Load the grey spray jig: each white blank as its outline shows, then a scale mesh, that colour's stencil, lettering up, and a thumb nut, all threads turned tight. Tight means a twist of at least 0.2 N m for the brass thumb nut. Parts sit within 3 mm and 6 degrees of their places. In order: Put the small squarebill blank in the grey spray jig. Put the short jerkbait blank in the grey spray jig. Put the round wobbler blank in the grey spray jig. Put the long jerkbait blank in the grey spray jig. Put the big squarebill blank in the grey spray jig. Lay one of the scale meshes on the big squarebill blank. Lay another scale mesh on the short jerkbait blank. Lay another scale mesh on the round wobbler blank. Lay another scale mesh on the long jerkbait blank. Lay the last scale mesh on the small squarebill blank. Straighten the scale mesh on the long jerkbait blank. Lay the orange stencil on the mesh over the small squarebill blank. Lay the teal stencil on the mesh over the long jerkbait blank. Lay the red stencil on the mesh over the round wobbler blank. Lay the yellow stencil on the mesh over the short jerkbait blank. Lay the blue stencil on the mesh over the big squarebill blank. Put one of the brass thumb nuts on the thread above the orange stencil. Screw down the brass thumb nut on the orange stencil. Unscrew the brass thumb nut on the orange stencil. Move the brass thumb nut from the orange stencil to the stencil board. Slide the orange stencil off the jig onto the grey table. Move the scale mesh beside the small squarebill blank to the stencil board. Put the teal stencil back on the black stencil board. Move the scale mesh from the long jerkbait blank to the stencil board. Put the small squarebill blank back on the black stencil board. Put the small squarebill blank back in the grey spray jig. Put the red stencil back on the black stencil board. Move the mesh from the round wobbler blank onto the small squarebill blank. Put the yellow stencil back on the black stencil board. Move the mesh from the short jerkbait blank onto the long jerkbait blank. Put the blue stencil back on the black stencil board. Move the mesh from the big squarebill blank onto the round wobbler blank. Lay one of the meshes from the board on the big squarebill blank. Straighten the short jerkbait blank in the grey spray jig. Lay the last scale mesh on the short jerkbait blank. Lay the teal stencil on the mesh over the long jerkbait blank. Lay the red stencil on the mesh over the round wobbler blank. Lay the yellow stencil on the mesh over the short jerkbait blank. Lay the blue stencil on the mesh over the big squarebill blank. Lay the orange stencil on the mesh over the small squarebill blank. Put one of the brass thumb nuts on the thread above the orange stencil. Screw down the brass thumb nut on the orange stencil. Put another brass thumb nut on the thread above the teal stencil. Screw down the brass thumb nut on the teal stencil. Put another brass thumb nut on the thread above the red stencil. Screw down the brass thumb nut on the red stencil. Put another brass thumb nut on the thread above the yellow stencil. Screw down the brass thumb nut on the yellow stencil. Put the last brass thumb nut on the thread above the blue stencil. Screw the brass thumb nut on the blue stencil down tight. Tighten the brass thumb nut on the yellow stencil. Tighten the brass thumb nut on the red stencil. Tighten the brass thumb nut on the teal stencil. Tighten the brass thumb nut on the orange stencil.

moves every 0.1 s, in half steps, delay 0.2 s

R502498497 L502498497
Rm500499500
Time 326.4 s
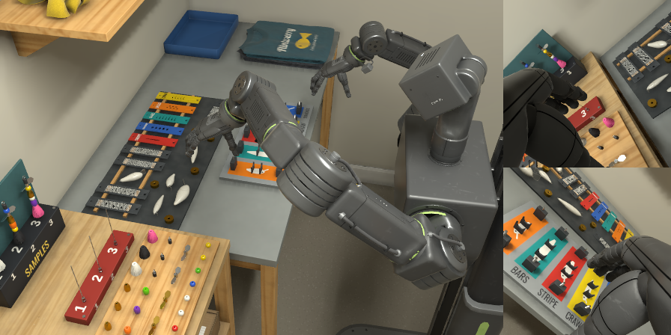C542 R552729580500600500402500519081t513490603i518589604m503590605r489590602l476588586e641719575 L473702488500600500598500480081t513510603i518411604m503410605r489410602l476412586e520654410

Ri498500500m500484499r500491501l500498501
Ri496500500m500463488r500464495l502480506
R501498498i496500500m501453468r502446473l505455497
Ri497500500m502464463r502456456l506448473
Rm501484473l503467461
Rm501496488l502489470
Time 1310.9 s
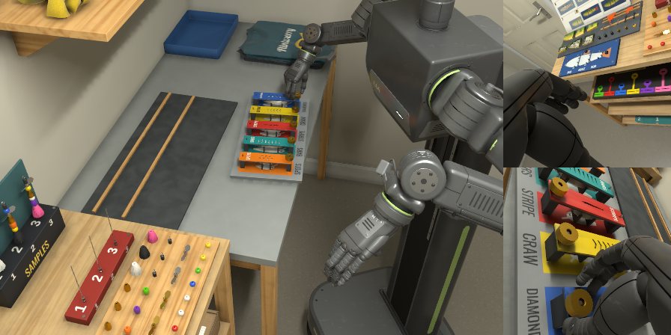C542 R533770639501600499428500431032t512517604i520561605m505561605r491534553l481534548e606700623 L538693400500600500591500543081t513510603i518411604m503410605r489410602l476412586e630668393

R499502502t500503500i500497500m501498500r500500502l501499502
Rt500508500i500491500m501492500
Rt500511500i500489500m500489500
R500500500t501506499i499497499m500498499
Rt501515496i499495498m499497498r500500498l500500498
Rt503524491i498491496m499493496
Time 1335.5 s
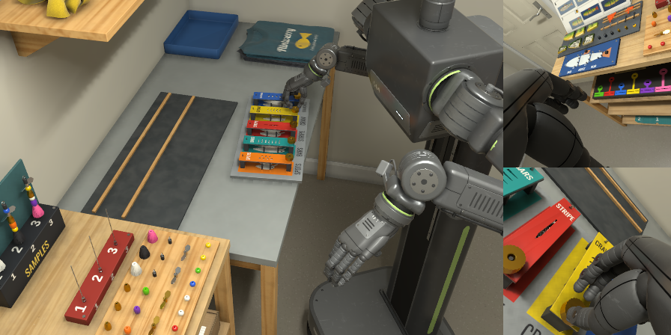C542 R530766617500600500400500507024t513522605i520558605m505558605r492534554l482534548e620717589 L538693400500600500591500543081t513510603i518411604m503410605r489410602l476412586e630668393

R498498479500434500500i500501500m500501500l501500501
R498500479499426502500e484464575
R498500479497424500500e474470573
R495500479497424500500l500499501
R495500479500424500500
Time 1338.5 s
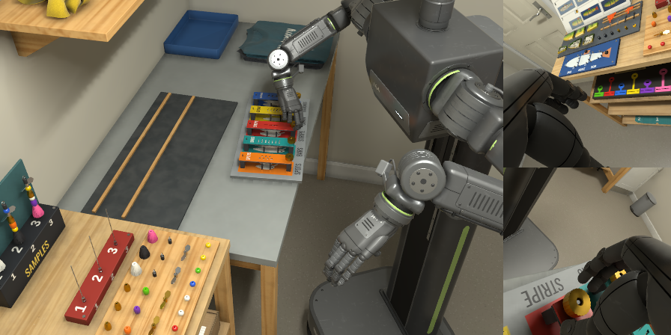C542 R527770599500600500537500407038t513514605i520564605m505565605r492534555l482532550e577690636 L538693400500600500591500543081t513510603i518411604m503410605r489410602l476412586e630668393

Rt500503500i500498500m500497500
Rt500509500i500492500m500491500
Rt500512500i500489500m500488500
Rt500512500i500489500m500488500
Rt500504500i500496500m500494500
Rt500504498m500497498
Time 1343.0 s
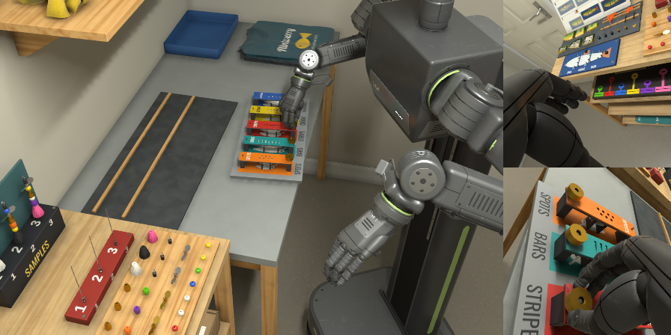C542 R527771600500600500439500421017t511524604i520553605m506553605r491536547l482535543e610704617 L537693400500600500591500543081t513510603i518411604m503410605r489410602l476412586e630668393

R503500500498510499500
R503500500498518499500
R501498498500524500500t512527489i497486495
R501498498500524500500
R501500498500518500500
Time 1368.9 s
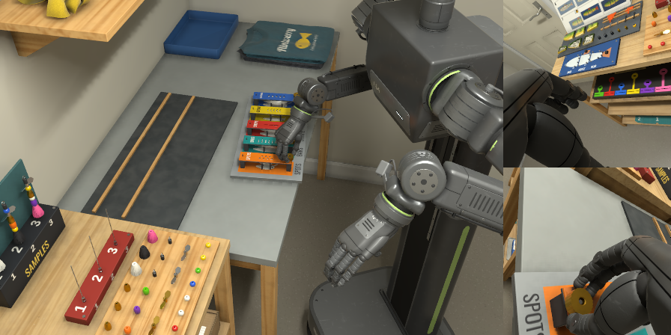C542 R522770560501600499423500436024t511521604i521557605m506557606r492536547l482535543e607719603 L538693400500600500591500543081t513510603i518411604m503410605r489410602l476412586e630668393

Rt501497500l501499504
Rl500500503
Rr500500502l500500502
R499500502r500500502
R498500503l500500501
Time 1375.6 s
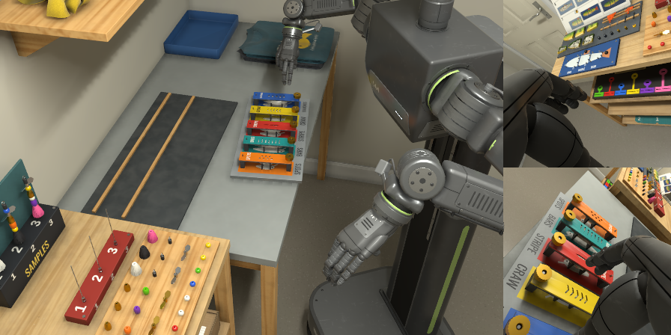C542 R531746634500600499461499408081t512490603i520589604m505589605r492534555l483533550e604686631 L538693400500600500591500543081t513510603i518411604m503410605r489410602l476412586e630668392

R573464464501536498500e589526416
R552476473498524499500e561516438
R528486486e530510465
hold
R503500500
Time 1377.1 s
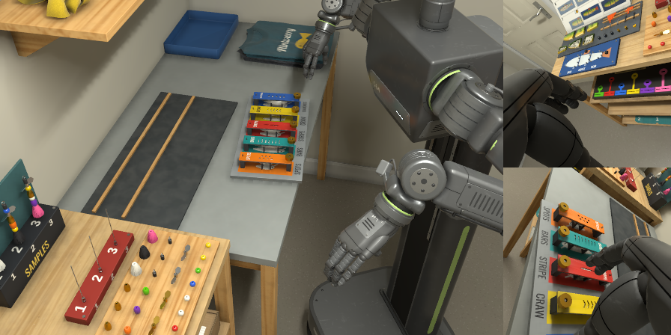C542 R547739627500600500438500421081t512490603i520589604m505589605r492534555l483533550e624692614 L538693400500600500591500543081t513510603i518411604m503410605r489410602l476412586e630668393

hold
hold
hold
hold
hold
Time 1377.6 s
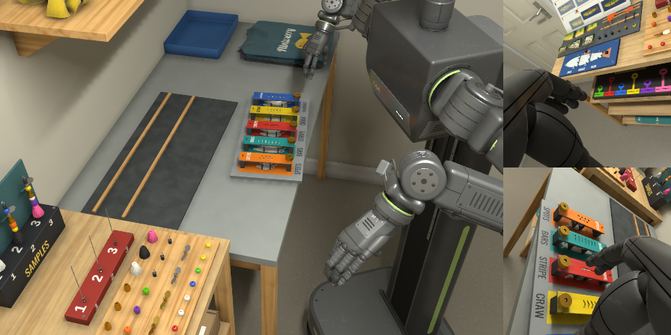C542 R547739627500600500438500421081t512490603i520589604m505589605r492534555l483533550e624692614 L538693400500600500591500543081t513510603i518411604m503410605r489410602l476412586e630668393

done
